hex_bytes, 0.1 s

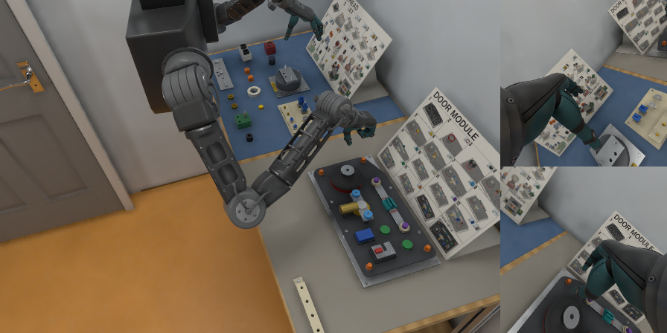R 259 925 858, 4 100 1, 90 -4 43, 24, tips 15 20 124, 15 74 125, 6 44 74, -10 40 66. L 126 843 1297, 0 100 -1, -100 0 10, 96, tips 15 12 123, 21 -106 124, 4 -106 125, -13 -107 122. Base. Camera 1097, -6 77 64, 100 8 0

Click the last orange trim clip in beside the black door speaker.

8057B47A7800800800BD2800800800800800800800800800800800800800800800800800800000800800800800800800800800800800800800800800800
